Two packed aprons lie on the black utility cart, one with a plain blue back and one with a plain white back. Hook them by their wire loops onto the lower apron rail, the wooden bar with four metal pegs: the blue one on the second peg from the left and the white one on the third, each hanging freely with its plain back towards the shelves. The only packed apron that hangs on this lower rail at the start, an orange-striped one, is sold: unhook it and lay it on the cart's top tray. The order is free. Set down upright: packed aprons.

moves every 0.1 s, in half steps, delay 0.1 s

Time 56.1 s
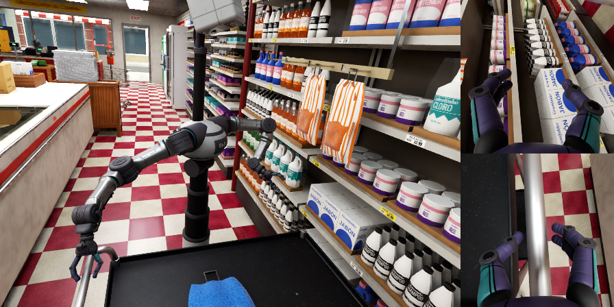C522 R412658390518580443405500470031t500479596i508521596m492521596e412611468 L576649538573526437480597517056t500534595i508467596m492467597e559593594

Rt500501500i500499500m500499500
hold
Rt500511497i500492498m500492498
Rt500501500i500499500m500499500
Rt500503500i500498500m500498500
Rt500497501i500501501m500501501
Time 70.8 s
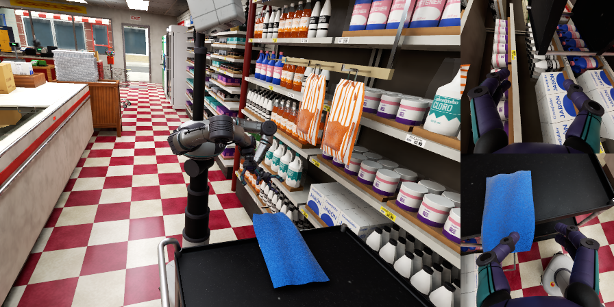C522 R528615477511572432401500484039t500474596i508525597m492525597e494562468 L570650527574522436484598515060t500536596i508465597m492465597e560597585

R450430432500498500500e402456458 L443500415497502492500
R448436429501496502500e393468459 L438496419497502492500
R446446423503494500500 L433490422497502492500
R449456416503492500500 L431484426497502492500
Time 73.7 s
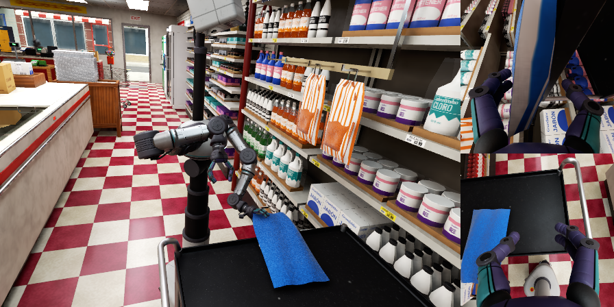C522 R503595435519576439405500470039t500474596i508525597m492525597e442576448 L552665480574509433498599510056t500534595i508467596m492467597e534622545

Lt500499500i500502500m500502500
Lt500496500i500506500m500505500
hold
Lt500496500i500505500m500505500
Li500505500m500505500
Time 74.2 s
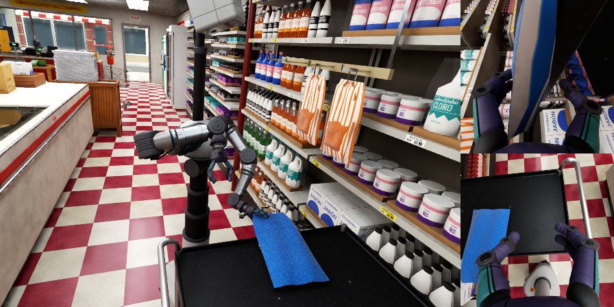C522 R503595435519576439405500470039t500474596i508525597m492525597e442576448 L552665480574509433498599510048t500530595i508472596m492471597e534622545

Li500505500m500505500
Lt500498500i500505500m500505500
Lt500496500i500505500m500505500
Lt500495500i500500501m500505500
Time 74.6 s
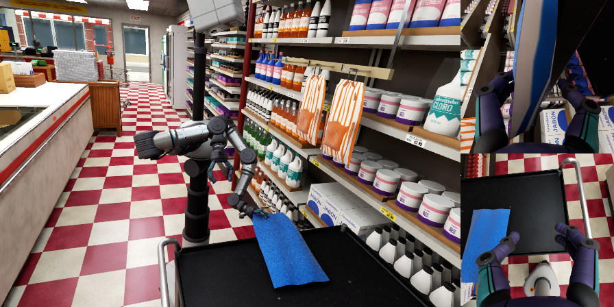C522 R503595435519576439405500470039t500474596i508525597m492525597e442576448 L552665480574509433498599510039t500527596i508476597m492476597e534622545

Lt500495501i500499500m500499500
Lt500495501
Lt500495501
Lt500499500i500501500m500501500
Lt500483494i500515497m500515497
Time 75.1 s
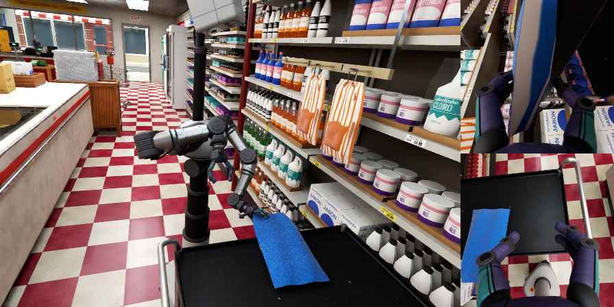C522 R503595435519576439405500470039t500474596i508525597m492525597e442576448 L552665480574509433498599510032t500520595i508477597m492477597e534622545

Lt500469484i500528491m500528491
Lt500462472i500535484m500535484
Lt500463473
Lt500463472i500535483m500535483
Lt500464473
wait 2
L498480504
L498458507
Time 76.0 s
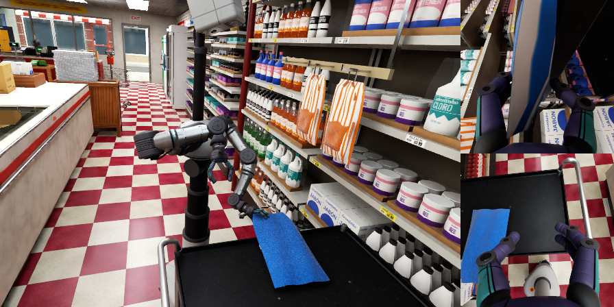C522 R503595435519576439405500470039t500474596i508525597m492525597e442576448 L552663480574508433498599510032t500520595i508477597m492477597e535620545

L497444510
L497438510e535458511
L495434511
L497438510t500465476m500536481
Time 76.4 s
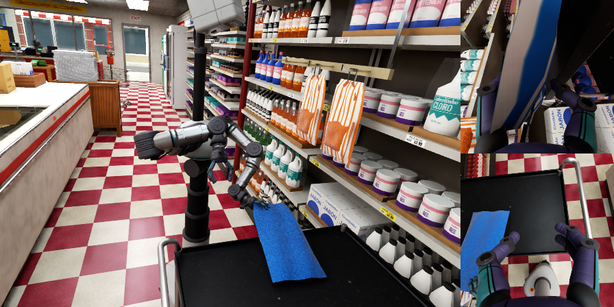C522 R503595435519576439405500470039t500474596i508525597m492525597e442576448 L551651482573510433497599511032t500519594i508476597m492476597e542611547

L498452507
L498468504
L500482503
hold
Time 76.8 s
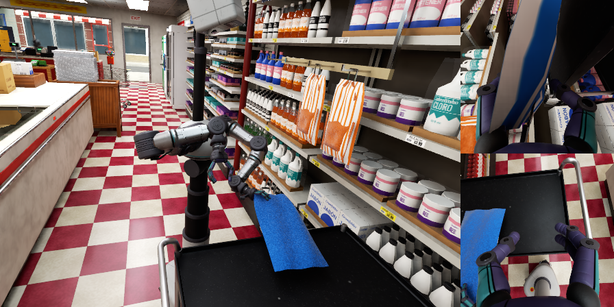C522 R503595435519576439405500470039t500474596i508525597m492525597e442576448 L551643483574510433497599511032t500519594i508476597m492476597e545606548

hold
L498500501
hold
R498496501 L498494501
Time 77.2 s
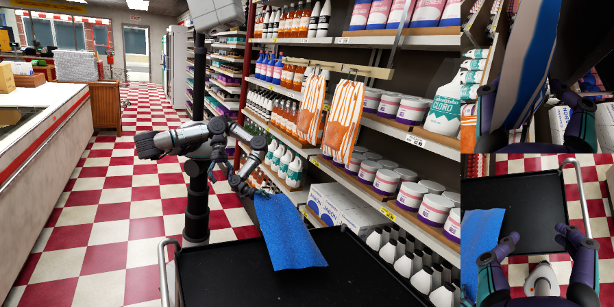C522 R503595435519576439405500470039t500474596i508525597m492525597e442576448 L551644483574510433497599511032t500519594i508476597m492476597e545606548

R498488501e500488500 L500488500e500494503
R500480500e500480500 L500480500t500465477i500535482e498486501
R500476500e500474500 L500474500496500498500e500478500
R498470501e500470500 L498468501e500470500
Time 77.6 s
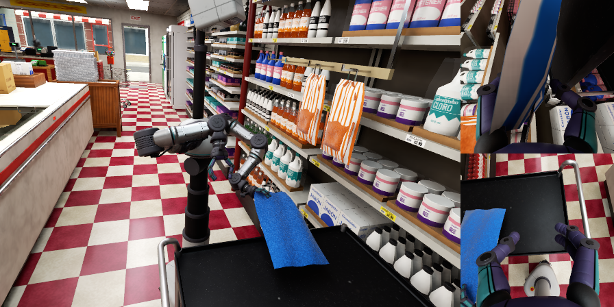C522 R503591434519576439405500470039t500474596i508525597m492525597e442573448 L551639483573509433497599511032t500519594i508476597m492476597e545602548

R498462501e500462500 L498462501e500464500
R500456503e500458500 L498456501496500498500e500458500
R501450502e503456500 L500450500e503454500
R500454500e503458500 L500450500e504456502
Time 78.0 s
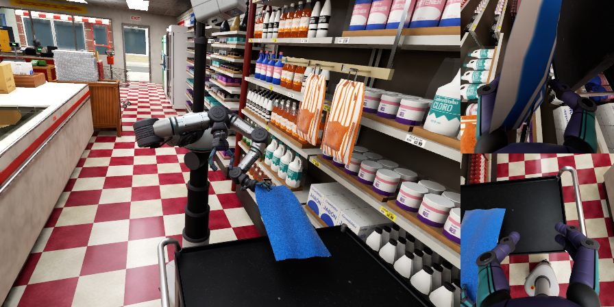C522 R503582435519576439405500470039t500474596i508525597m492525597e442564448 L551631483573509433498599511032t500519594i508476597m492476597e545593548

R498460501e500462500 L500458500e501462502
R498462501e500462500 L500460500e501462502
R498462501e500462500 L498460501t500465478e501462502
R500460500e500460500 L500458503e501460502
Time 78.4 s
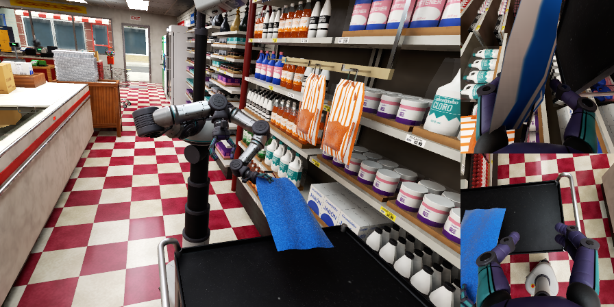C522 R503572435519577439405500470039t500474596i508525597m492525597e442555448 L551621483573509433498599511032t500519594i508476597m492476597e545585548

R500458500e500460500 L501456502e501460502
R498460501e500460500 L500458500e500462500
R500462503e500462500 L500462500e500464500
R498462501e502464499 L498462501e500464500
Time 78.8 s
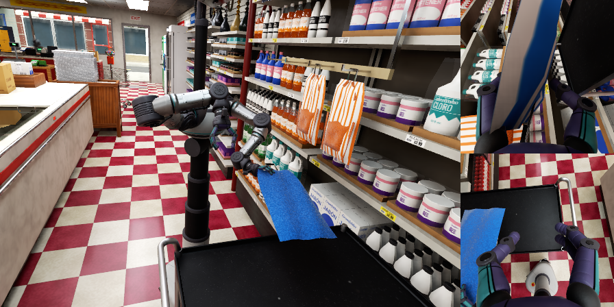C522 R503565435519576439405500470039t500474596i508525597m492525597e442546448 L551613483573509433498599511032t500519594i508476597m492476597e545576548

R500458500e500460500 L498458501e501460502
R500462500e500460500 L500460500e500462500
R498464501e500462500 L500462500e500464500
R498462501e500462500 L498460501e500464500
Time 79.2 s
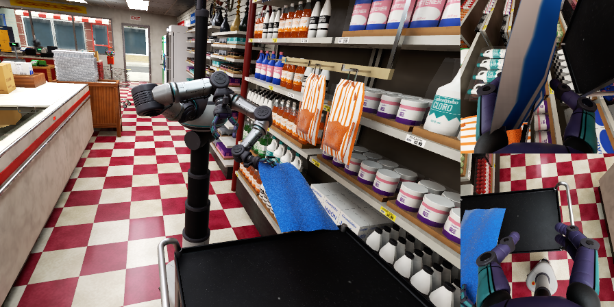C522 R503555434519576439405500470039t500474596i508525597m492525597e442538448 L551604483573509433498599511032t500519594i508476597m492476597e545568548

R500460503e502462499 L498460501e501462502
R500460503e502462499 L500460500e500462500
R498460501e500460500 L500460500t500465479i500535481e500462500
R500460500e500460500 L498458501e501462502
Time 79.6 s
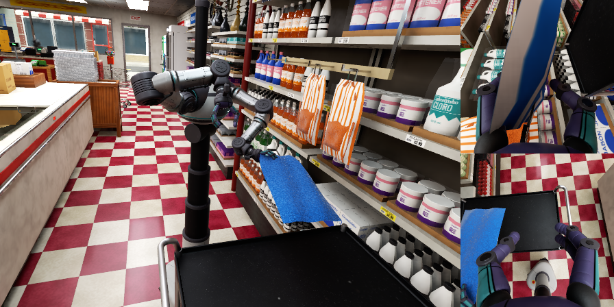C522 R503547435519576439405500470039t500474596i508525597m492525597e442530448 L551595483573509433498599511032t500520594i508477597m492476597e545559548

R500462500e500462500 L498458501e501462502
R498462501e500462500 L500460500e501462502
R498460501e500462500 L500460500e500462500
R498460501e500462500 L498460501e500462500
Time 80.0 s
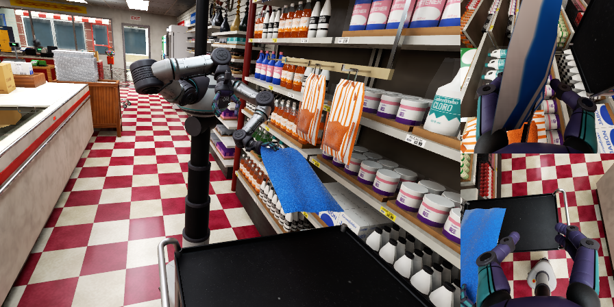C522 R503539434519576439405500470039t500474596i508525597m492525597e442521448 L551588483573509433498599511032t500520594i508477597m492476597e545551548

R498462501e500462500 L498460501e501462502
R501460502e502460499 L500458503e501460502
R501458502e502458499 L501456502e501458502
R498458501e500458500 L500456500e500458500
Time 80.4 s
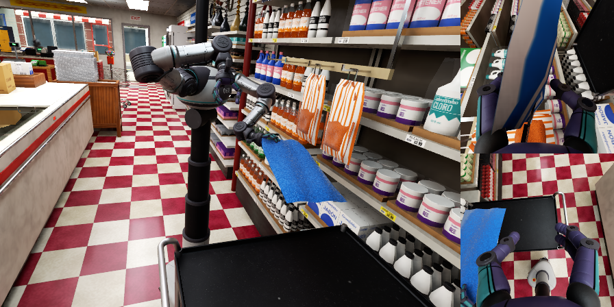C522 R503530435519576439405500470039t500474596i508525597m492525597e442512448 L551578483573509433498599511032t500520594i508477597m492476597e545542548

R498458501e500460500 L498458501e500460500
R498460501e500460500 L498458501e500462500
R498458501e500458500 L500458500e501460502
R498458501e500458500 L500458500e500460500
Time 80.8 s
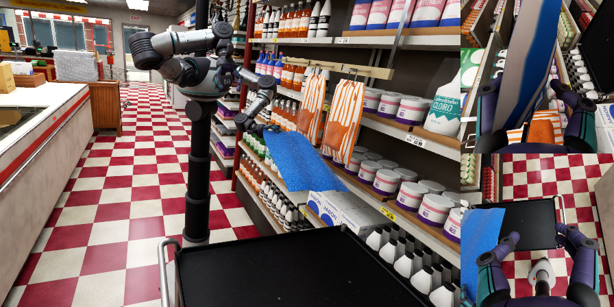C522 R503522435519576439405500470039t500474596i508525597m492525597e442504448 L551570483573509433498599511032t500520594i508477597m492476597e545533548

R500458500e500458500 L498456501e501458502
R500458500e502458499 L498456501e501460502
R498456501e500458500 L500454500e501458502
R500458503e500460500 L500458500e500458500
